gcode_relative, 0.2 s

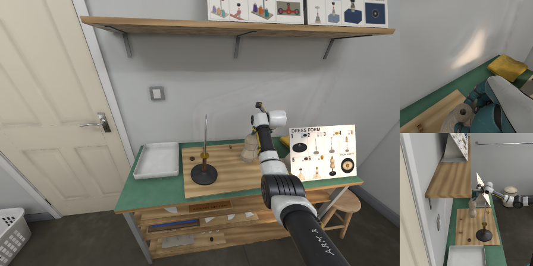R 741 -465 216, 47 27 -84, 49 -87 -1, 19, tips 15 24 124, 15 71 125, 6 43 73, -10 40 65, -22 39 59. Base. Camera 124 -20 612, 85 -15 -51, -17 -99 1

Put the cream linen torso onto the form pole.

G91 G1 X0.0 Y0.0 Z0.0 A0.0 B0.0 C0.0 S3.4
M100 (thumb) 0.0 0.4 -1.2
M100 (index) 1.0 -6.3 -1.4
M100 (middle) 0.1 -0.2 -2.5
M100 (ring) 0.0 -0.1 -2.2
M100 (little) 0.9 0.0 -2.3
